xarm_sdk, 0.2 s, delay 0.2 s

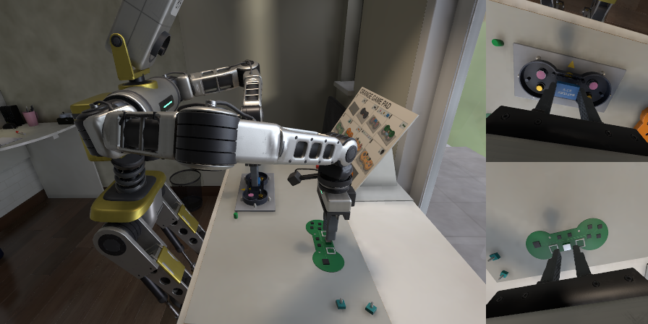R 526 -234 47, 0 0 -100, 3 100 0, 24. L 350 12 57, 0 0 -100, 5 100 0, 41. Base. Camera 370 -725 470, -7 90 -43, 100 4 -7
right.set_servo_cartesian([526.1, -233.9, 47.0, -179.9, 0.0, 178.0])
right.set_gripper_position(185)
left.set_servo_cartesian([349.9, 11.6, 56.9, -180.0, 0.1, 177.2])
left.set_gripper_position(315)
base.move(0.0, 0.0, 0.0)

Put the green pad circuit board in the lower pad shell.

right.set_servo_cartesian([525.3, -233.7, 24.8, -179.9, 0.0, 177.9])
left.set_servo_cartesian([349.6, 11.5, 38.1, -180.0, 0.1, 177.2])
left.set_gripper_position(238)
base.move(-0.1, 0.0, 0.0)
